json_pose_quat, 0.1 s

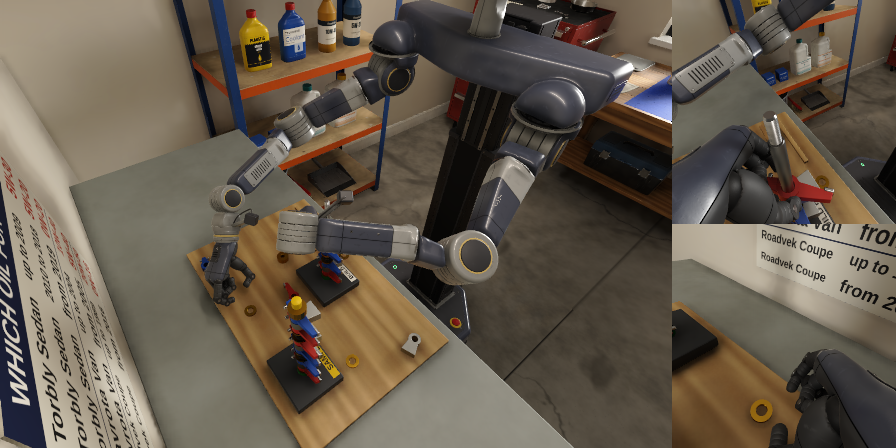R 670 -60 54, -17 44 -88, 94 34 0, 22, tips 16 21 106, 17 73 108, 6 43 74, -10 40 66, -22 39 60. L 460 7 189, -46 8 -88, 17 99 0, 11, tips 15 -28 124, 15 -64 125, 6 -45 63, -10 -42 56, -22 -42 51. Base. Camera 792 462 808, -43 -55 -72, -79 61 1
{"right": {"position": [0.670, -0.060, 0.054], "rotation": [0.201, -0.555, -0.795, -0.139], "gripper": 0.022, "thumb": [0.016, 0.021, 0.106], "index": [0.017, 0.073, 0.108], "middle": [0.006, 0.043, 0.074], "ring": [-0.010, 0.040, 0.066], "little": [-0.022, 0.039, 0.060]}, "left": {"position": [0.460, 0.007, 0.189], "rotation": [0.241, -0.084, -0.967, -0.022], "gripper": 0.011, "thumb": [0.015, -0.028, 0.124], "index": [0.015, -0.064, 0.125], "middle": [0.006, -0.045, 0.063], "ring": [-0.010, -0.042, 0.056], "little": [-0.022, -0.042, 0.051]}, "base": [0.000, 0.000, 0.000]}

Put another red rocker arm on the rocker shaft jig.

{"left": {"position": [0.460, 0.007, 0.185], "rotation": [0.240, -0.084, -0.967, -0.021], "gripper": 0.000, "thumb": [0.016, -0.038, 0.121], "index": [0.017, -0.054, 0.123], "middle": [0.006, -0.045, 0.062], "ring": [-0.010, -0.041, 0.057], "little": [-0.021, -0.041, 0.051]}}
